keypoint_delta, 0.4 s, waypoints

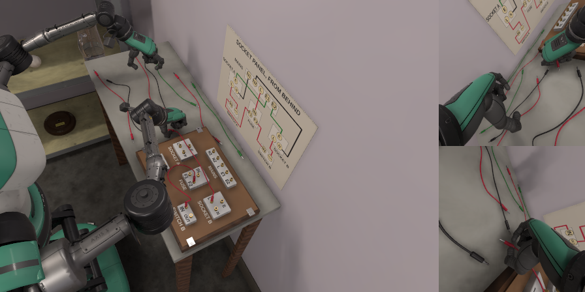R -73 893 676, 22 97 -11, 43 0 90, 5, tips 18 32 107, 18 62 108, 6 43 74, -10 40 66, -22 39 60. L -180 760 846, -1 100 0, -100 -1 -6, 37, tips 15 -11 112, 15 -82 113, 6 -44 74, -10 -40 66, -22 -39 59. Base. Camera 900, 8 82 57, 99 -10 0

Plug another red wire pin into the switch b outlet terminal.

R502502499496501500500501508t500500500i500500500m500500500r500499499l500500500 L500500500496499499505499501t500501499i500500500m500501500r500500500l501500499 B500501500
